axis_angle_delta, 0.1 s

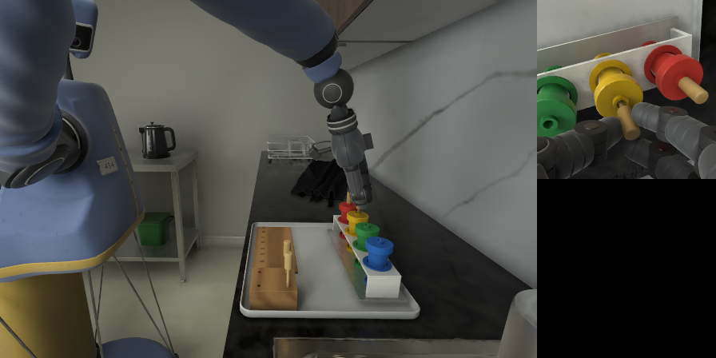R 802 -245 1009, 37 14 -92, 32 91 27, 2, tips 0 -14 177, 15 14 179, -15 8 177. Base. Camera 525 -839 1219, 9 96 -26, 100 -9 1

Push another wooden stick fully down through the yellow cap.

position: 0.0 0.0 -1.2; rotation: 0.05 -0.86 0.50 0.2; gripper: 0.0; thumb: 0.0 0.4 -0.1; index: 0.0 -0.8 -0.3; middle: 0.0 0.0 0.0
base: 0.0 0.0 0.0
